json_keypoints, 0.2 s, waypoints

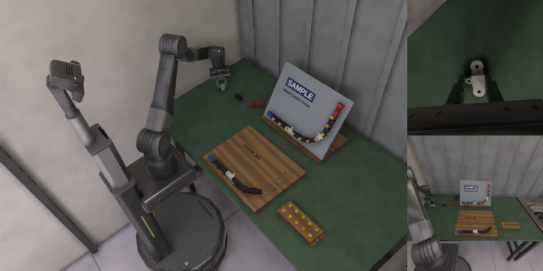R 618 245 21, 0 0 -100, 85 -53 0, 31. Base. Camera -204 -1047 1393, 29 59 -76, 80 -59 -15
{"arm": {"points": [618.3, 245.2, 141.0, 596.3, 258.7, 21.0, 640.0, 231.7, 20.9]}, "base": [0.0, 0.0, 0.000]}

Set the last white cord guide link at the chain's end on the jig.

{"arm": {"points": [618.4, 245.0, 149.4, 600.4, 256.1, 29.4, 636.1, 234.0, 29.4]}}
